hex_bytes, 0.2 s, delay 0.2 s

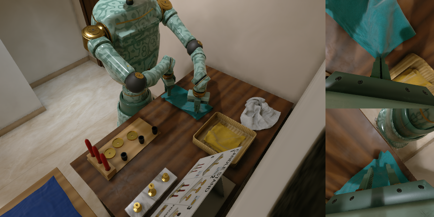R 11 840 954, 0 100 0, -32 0 95, 36. L 170 826 786, 0 100 1, 97 0 -24, 2. Base. Camera 897, -2 72 69, 100 2 0

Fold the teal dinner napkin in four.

7E373E7EC800800800AB373E8257DA800800800FA5800800800
